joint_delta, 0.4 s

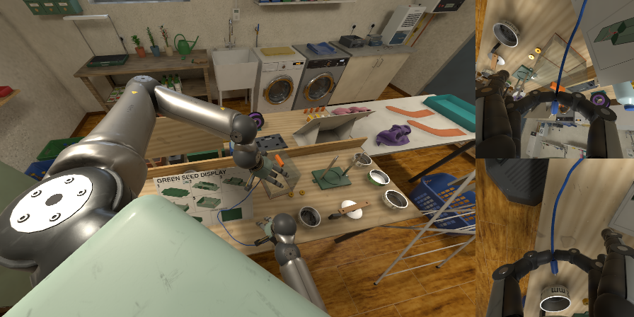R joints -2 7 -49 105 19 -94 -31, 345 7 69, 7 3 -100, 47 88 6, 0, tips 0 -13 129, 23 80 144, 0 6 131, -23 80 144. L joints 86 47 -98 132 -69 -38 74, 491 140 298, 50 -15 -85, 10 99 -12, 0, tips 0 12 129, 23 -78 145, 0 -6 131, -23 -78 145. Torso joints 915. Base. Camera 118 43 836, 53 34 -78, 53 -85 0

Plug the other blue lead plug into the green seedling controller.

R555577492603505447456499t500508495i500499501m500487491r500498501 L514516506500495486493500t500495497i500500500m500508495r500500500 T502 B500500500
